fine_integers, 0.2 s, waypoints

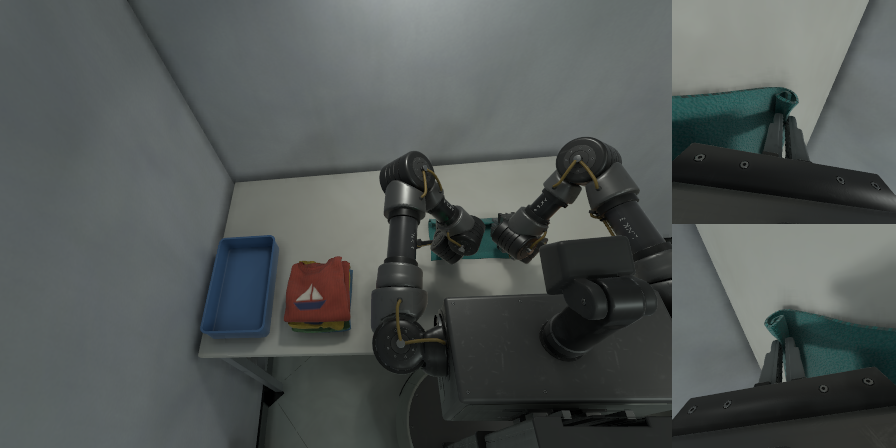R 530 -82 32, 78 5 -63, -63 1 -78, 7. L 540 88 33, 78 -8 -63, 63 -2 78, 6. Base. Camera -127 278 1074, 55 13 -83, 1 -99 -14
53046,-8242,3245,-16889,16632,-7512,655,54035,8781,3313,17135,16261,7423,596,0,0,0

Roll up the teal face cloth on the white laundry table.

52551,-8240,2927,-16876,16629,-7522,678,53442,8802,2995,17135,16257,7425,706,-4,1,0
